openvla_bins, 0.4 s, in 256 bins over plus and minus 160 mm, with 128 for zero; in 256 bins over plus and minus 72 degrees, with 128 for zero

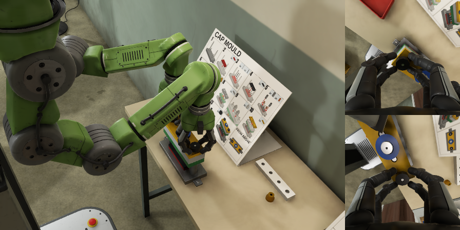R 67 92 1043, -2 73 69, 100 -5 8, 23, tips 18 -19 146, 18 19 146, -18 19 146, -18 -19 146. L 3 4 1132, -2 73 69, 91 30 -29, 23, tips 19 19 146, 18 -20 147, -18 -20 146, -18 19 147. Base. Camera 920, 2 -73 -68

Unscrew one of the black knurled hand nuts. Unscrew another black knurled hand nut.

128 128 129 127 170 168 22 128 134 128 128 123 128 128 122 128 128 133 128 127 128 128 127 170 167 19 128 122 128 128 135 128 128 133 128 128 122 128 128 128 128
